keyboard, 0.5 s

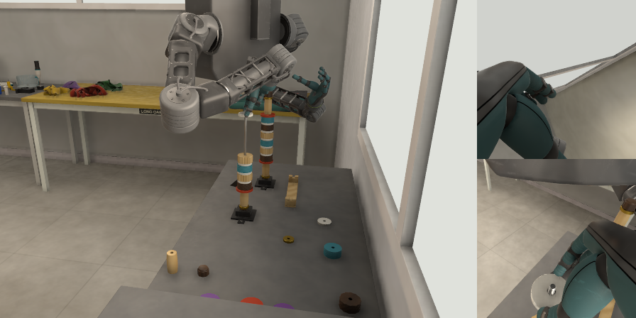R 30 307 1310, -38 93 -3, -7 1 100, 28, tips 15 16 124, 15 74 125, 7 44 66, -10 41 59. L 250 203 1445, -67 -63 -39, -67 29 68, 96, tips 15 12 123, 21 -106 124, 4 -106 125, -13 -107 122. Base. Camera 695, 0 34 94, 100 -1 0

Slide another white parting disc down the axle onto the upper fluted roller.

R> f77 x15
